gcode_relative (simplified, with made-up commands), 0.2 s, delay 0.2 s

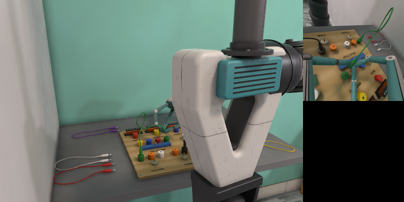R 471 -80 57, -37 65 -67, 87 49 0, 4, tips 0 -13 165, 5 4 165, -5 4 165. Base. Camera -342 344 516, 86 -41 -31, -43 -90 -1

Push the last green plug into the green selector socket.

G91 G1 X0.0 Y0.0 Z0.0 A0.0 B0.0 C0.0 S1.4
